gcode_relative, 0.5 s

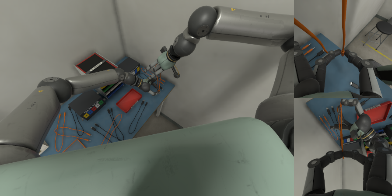R 533 -163 314, 44 19 -88, -42 91 -1, 0, tips 0 -8 130, 23 78 145, 0 6 131, -23 78 145. L 508 -169 111, -17 -80 -57, -98 21 0, 6, tips 0 12 145, 23 -103 129, 0 -11 148, -23 -103 129. Base. Camera 120 -14 755, 47 -9 -88, -19 -98 0

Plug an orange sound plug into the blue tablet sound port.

T2 G91 G1 X0.0 Y0.0 Z0.0 A0.0 B0.0 C0.0 S0.0
T2 M100 (thumb) 0.0 -13.8 -6.9
T2 M100 (index) 0.0 8.7 7.5
T2 M100 (middle) 0.0 21.4 -11.6
T2 M100 (ring) 0.0 8.5 7.4
